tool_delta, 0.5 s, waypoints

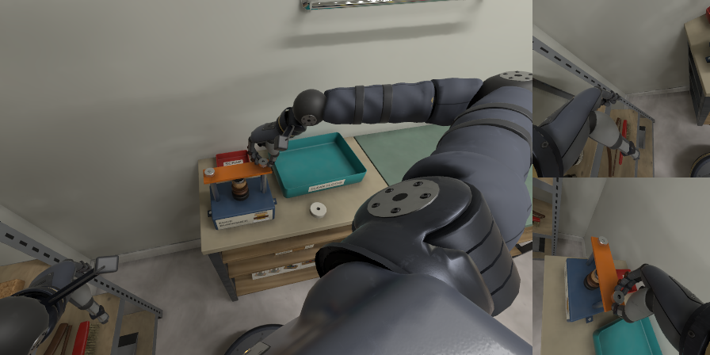R -8 465 449, 0 100 0, -89 0 46, 21, tips 15 28 124, 24 65 126, 6 64 125, -10 40 65, -21 39 59. L -340 484 112, 0 100 0, 68 0 -73, 96, tips 15 12 123, 21 -106 124, 4 -106 125, -13 -107 122, -28 -104 102. Base. Head -43 50. Camera 685, 0 77 64, 100 0 0

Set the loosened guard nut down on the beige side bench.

R500500496500500457484t502514497i499492498m500494498r500500494l501501496 L500500500 B500500500
